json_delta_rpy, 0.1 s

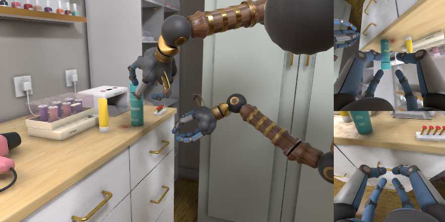R 728 -116 143, 69 50 -52, 12 -79 -60, 30, tips 0 -25 179, 25 0 179, 0 25 179, -24 0 179. L 664 111 374, 72 -17 -67, -24 85 -47, 60, tips 0 40 178, 39 0 178, 0 -39 179, -40 0 178. Camera -99 684 532, 73 -64 -24, -66 -75 0

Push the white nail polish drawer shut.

{"right": {"position": {"x": -0.9, "y": -0.5, "z": 0.1}}, "left": {"position": {"x": 0.4, "y": 0.0, "z": -0.2}}}
